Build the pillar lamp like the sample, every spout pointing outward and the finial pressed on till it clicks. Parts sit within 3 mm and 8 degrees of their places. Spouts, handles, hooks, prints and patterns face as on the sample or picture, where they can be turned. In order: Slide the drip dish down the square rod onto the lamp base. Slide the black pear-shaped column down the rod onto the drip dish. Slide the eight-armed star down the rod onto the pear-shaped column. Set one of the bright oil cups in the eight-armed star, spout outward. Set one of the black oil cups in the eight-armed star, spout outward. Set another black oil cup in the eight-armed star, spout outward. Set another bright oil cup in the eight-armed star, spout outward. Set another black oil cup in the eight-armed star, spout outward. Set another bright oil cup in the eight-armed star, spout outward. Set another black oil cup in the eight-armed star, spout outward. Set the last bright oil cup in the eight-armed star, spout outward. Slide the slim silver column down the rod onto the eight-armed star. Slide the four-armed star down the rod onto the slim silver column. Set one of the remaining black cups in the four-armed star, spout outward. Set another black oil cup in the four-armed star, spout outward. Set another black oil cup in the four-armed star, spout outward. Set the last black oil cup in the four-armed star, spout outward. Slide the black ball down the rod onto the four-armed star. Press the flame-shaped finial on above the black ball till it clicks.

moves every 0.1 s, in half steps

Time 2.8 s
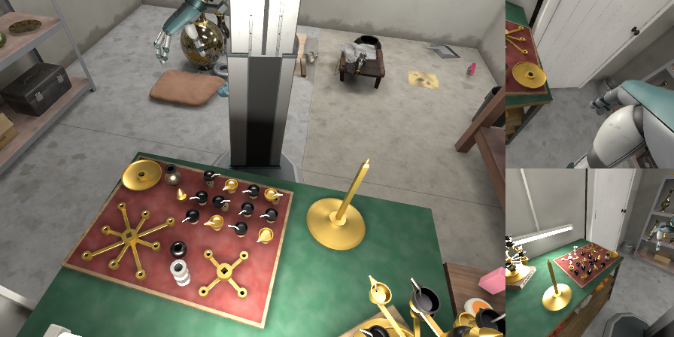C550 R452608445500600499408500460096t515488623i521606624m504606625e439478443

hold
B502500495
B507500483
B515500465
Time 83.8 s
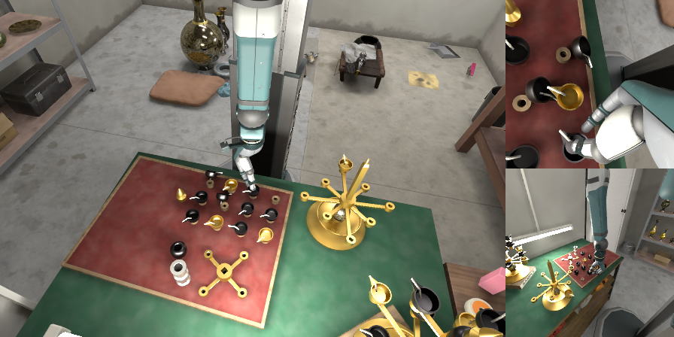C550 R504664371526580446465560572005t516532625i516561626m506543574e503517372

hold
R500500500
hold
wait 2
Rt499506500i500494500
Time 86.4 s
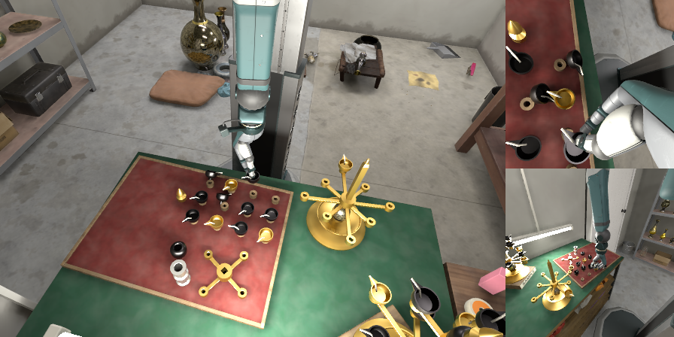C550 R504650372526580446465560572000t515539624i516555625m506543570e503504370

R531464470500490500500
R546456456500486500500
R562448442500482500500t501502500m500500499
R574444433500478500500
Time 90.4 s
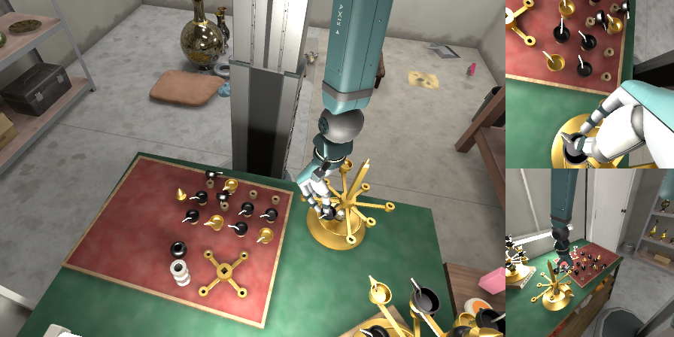C550 R545641340541580456446560559001t514535624i516558626m506543569e533498375

Rm500500502
R500496500t501500500m500500502
R500484500m500500502
R498470499m500500502
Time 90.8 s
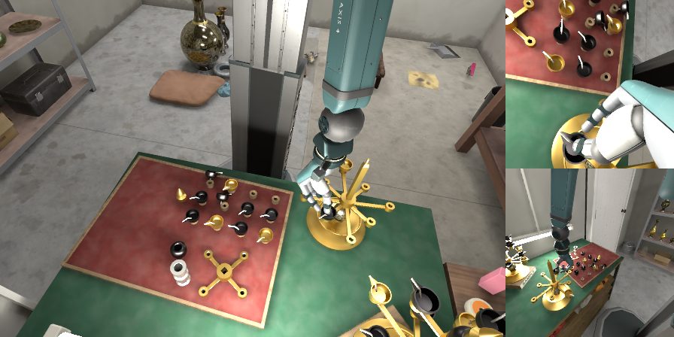C550 R545640340541580456446560559005t515533624i516561626m507543572e533497375

R484458503m500500502
R466454508500502500500
R428470515500506500500
R392492522500508500500
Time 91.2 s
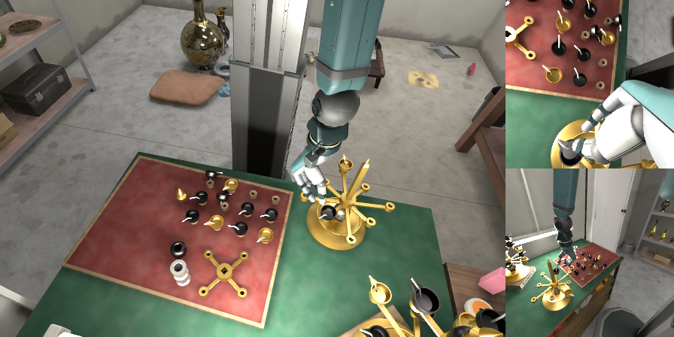C550 R541633341540580455447560559005t515533624i516561626m507543574e528489374

R373510531500510500500
R370516534500512500500
R372522539500514500500
R375528542500514500500
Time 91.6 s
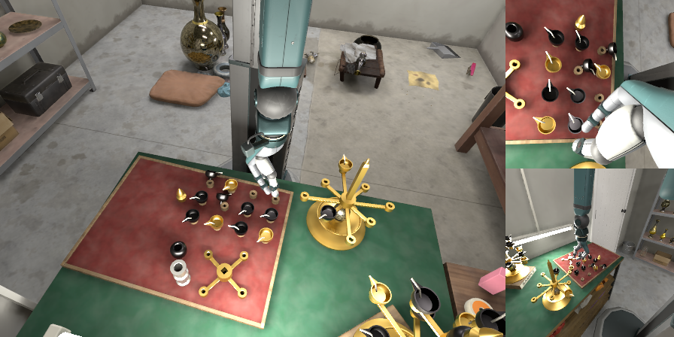C550 R512635348536580452452560564005t515533624i516561626m507543574e509489371

R379534545500514500500
R380538548500516500500
R382542548500516500500
R387544550500516500500
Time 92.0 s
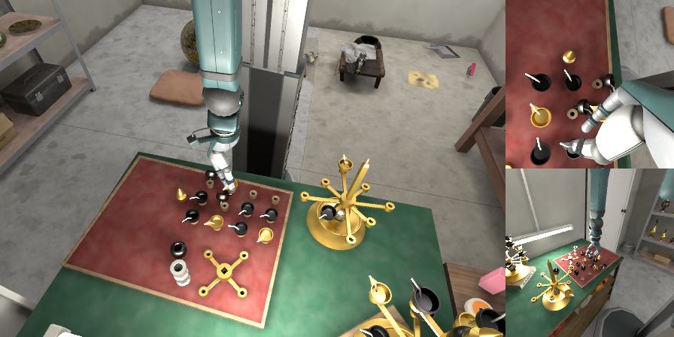C550 R487643357531580449459560569005t515532624i516561626m507543574e487495372

R398548549500516500500
R415546542500514500500
R443540528500510500500
R470532516
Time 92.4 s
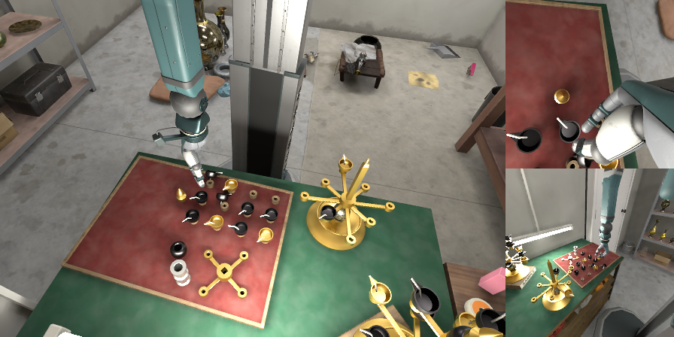C550 R469652365526580446465560572005t515533624i516561626m507543574e470504378

R489518507500502500500
R497506501
R500500500
hold
R500502500
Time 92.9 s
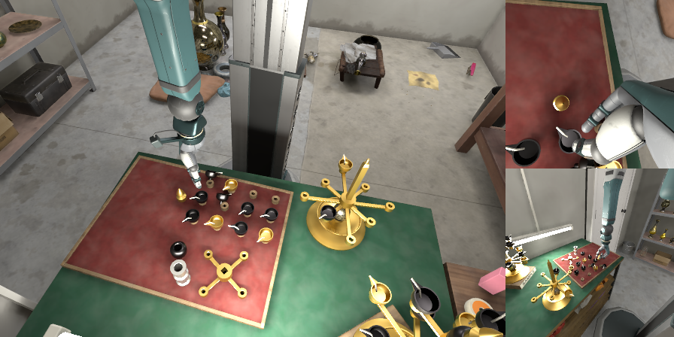C550 R467654366526580446466560572005t515533624i516561626m507543574e469507379

R500514500
R501526498
R501534496
R503536497
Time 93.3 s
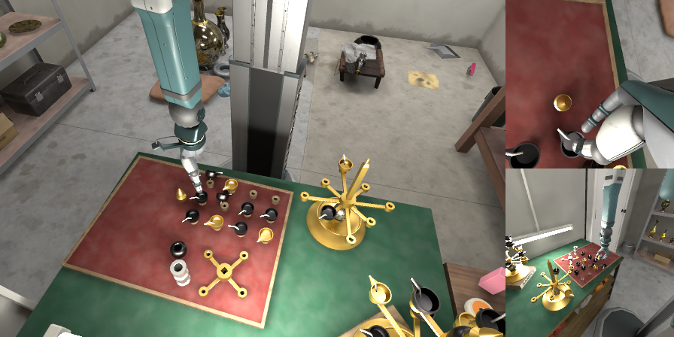C550 R468660365526580446466560572005t515532624i516561626m507543574e469511379

R503534497
R503528497
R501518498
hold
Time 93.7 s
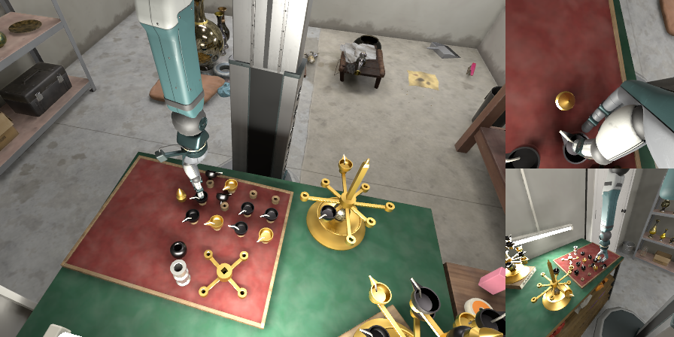C550 R468665365526580446466560572005t515533624i516561626m507543574e470517379

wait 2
Rt500505500i501495500
hold
Rt500505500i501494500
Rt500505500i500494500
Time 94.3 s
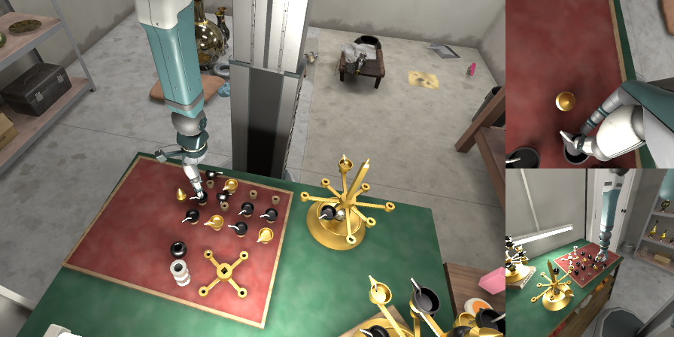C550 R468665365526580446466560572000t515537624i516557626m507543574e470517379

Rt500505500i500495500
Rt500502499i500497499
Rt500502499i501496498m500500498
Ri501496498m500500497
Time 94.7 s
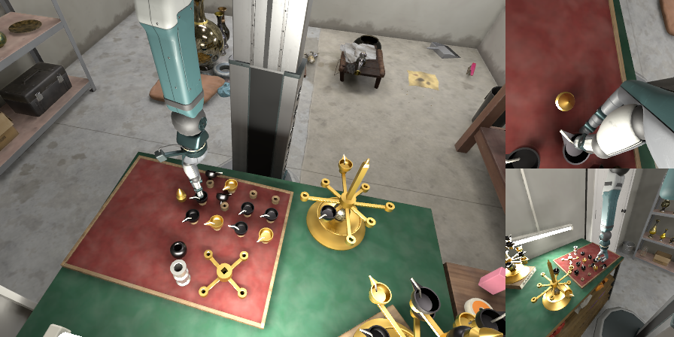C550 R468665365526580446466560572000t515537625i516553626m507543574e470517379

Ri500499499
Ri500499499m500500497
hold
hold
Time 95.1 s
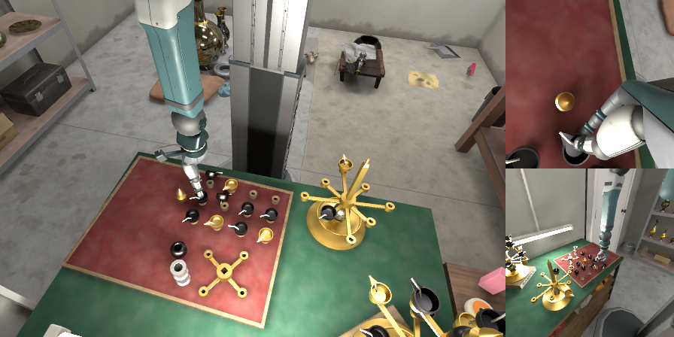C550 R468665365526580446466560572000t515536625i516553626m507543570e470517380

R500494500
R499484502
R499466502
R499448504
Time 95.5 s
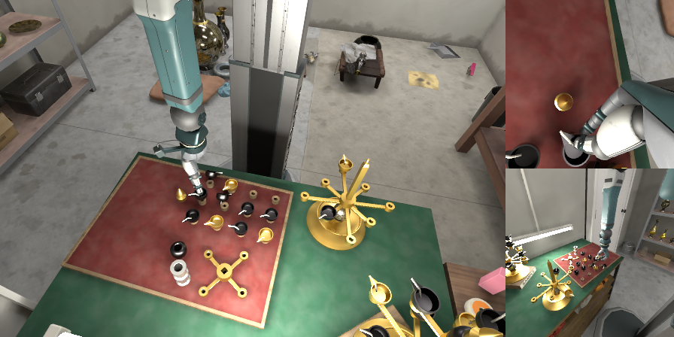C550 R468660365526580446466560572000t515536625i517552626m507543570e470514379

R499442504
R499448504
R499466502
hold
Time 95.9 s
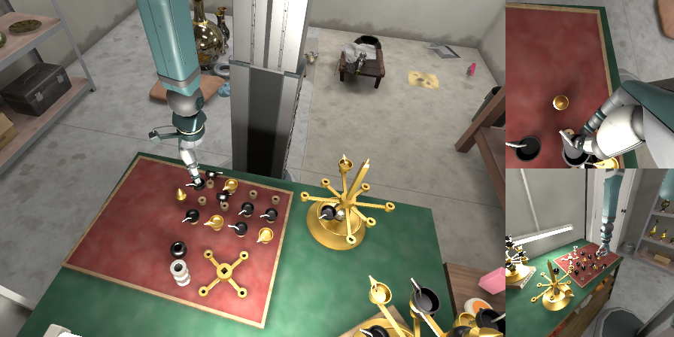C550 R468651366526580446466560572000t515536625i517552626m507543570e469504378

hold
R500500500
hold
R503492499500496500500
R508482496500490500500
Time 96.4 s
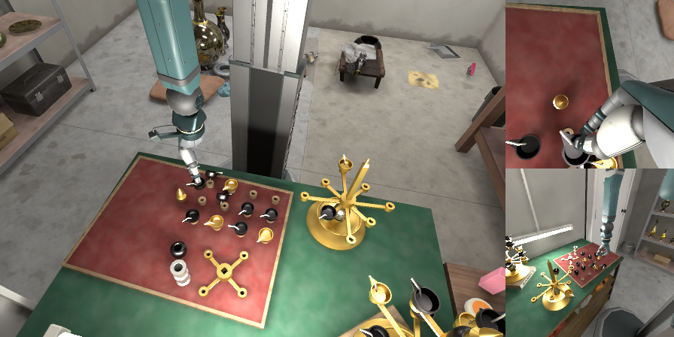C550 R468650366527580446465560572000t515536625i517552626m507543570e469503378

R522464490500474500500
R542448482500454500500t501505498i500501499
R557436474500436500500
R567432469500426500500
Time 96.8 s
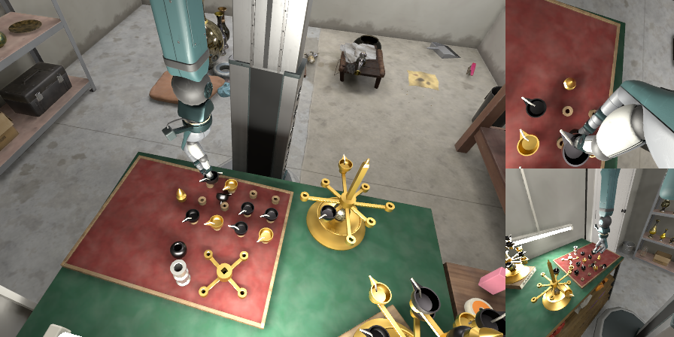C550 R478639362543580459442560555000t515537624i517552626m507543570e475494376

R572432466500420500500
R576432465500418500500
R580436465500420500500
R582438465500420500500
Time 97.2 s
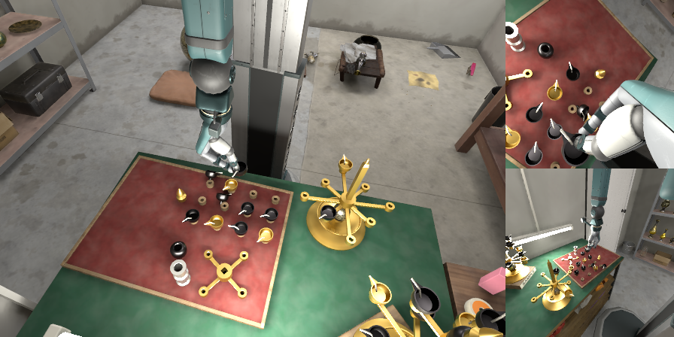C550 R494626356559580489422560515000t515537624i517552626m507543570e487481375

R586440469500420500500
R587442471500420500500
R589446472500420500500
R593448473500420500500
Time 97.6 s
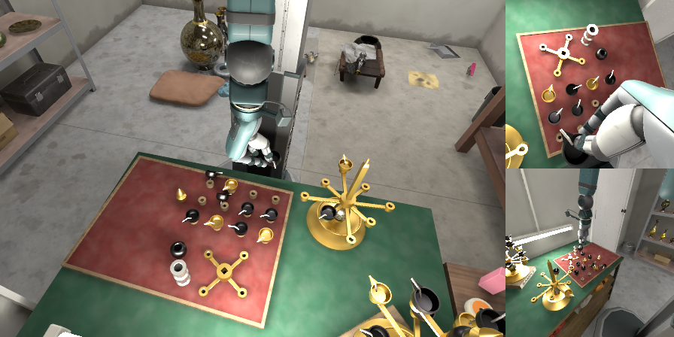C550 R512614352556580522426560470000t515537624i517552626m507543570e502471376

R596448476500420500500
R597450478500420500500
R600452484500420500500
R600454488500422500500
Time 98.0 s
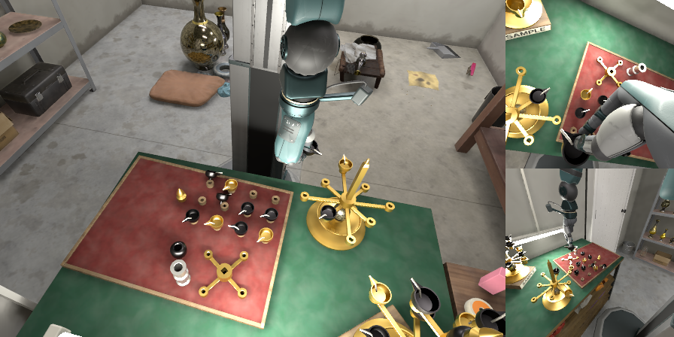C550 R532604349535580549454560435000t515537624i517552626m507543570e516465379

R604454491500422500500
R604456495500420500500
R607460500500420500500
R605468506500420500500
